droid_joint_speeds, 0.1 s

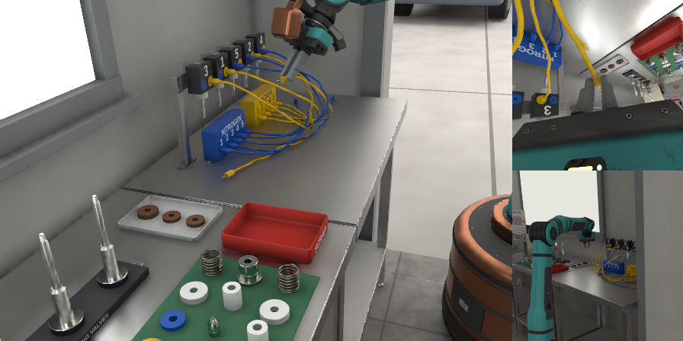R joints -39 7 89 23 49 -37, 640 552 1036, 26 59 -77, -91 41 1, 13. Camera 89 1572 1349, 49 -76 -44, -85 -52 -6

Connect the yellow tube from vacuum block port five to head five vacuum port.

[0.10, -0.18, 0.19, -0.52, -0.22, 0.80, 1.00]
